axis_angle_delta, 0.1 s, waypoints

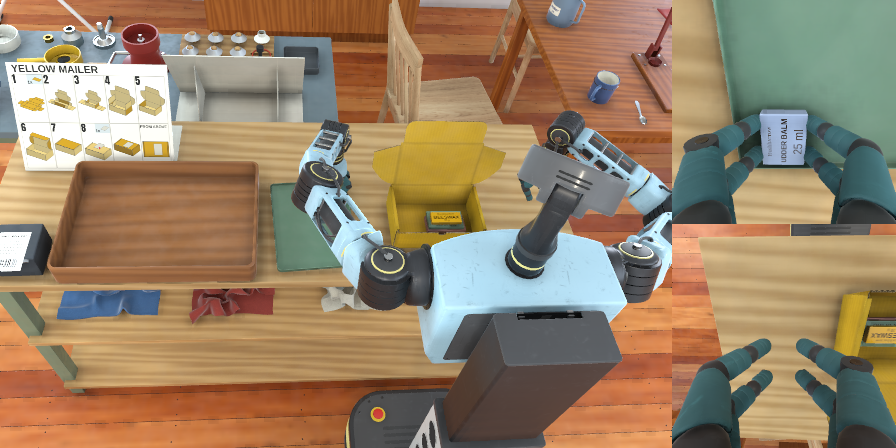R 463 -242 168, 1 -3 -100, 0 100 -3, 24, tips 19 -20 131, 19 20 131, -19 20 131, -19 -20 131. L 599 283 18, 0 0 -100, -6 100 0, 39, tips 19 27 130, 19 -28 130, -19 -28 130, -19 27 130. Base. Camera -476 421 1275, 60 -9 -79, -7 -100 7

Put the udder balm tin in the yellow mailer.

right position: 0.1 0.1 0.0; rotation: -0.80 0.60 -0.01 0.2; gripper: 2.4; thumb: 0.0 0.0 0.0; index: 0.0 0.1 0.0; middle: 0.0 -0.1 0.0; ring: 0.0 0.0 0.0
left position: 0.2 0.1 1.6; rotation: 0.34 -0.04 -0.94 0.4; gripper: 2.5; thumb: 0.0 -1.9 -0.6; index: 0.0 3.1 -1.3; middle: 0.0 3.1 -1.3; ring: 0.0 -3.1 -1.3
base: 0.1 0.1 0.0
